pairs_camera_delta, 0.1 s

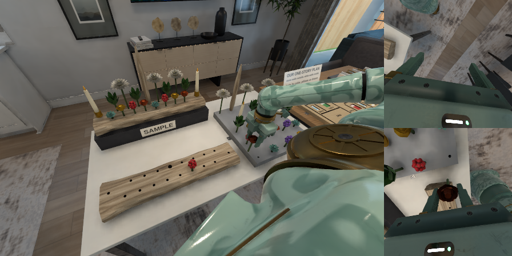R 259 51 628, 0 72 70, 39 64 -66, 43. L -501 330 88, 0 72 70, -73 48 -49, 110. Base. Head -43 44. Camera 607, 0 -72 -70

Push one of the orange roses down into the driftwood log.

R: position x=-56 y=+3 z=-4 rotation rx=+0.0 ry=-0.1 rz=+0.1 grip=-4 | L: position x=+0 y=+0 z=+0 | base forward=+0 left=+0 turn_left=+0.0 | head pan=+0.1 tilt=+0.0
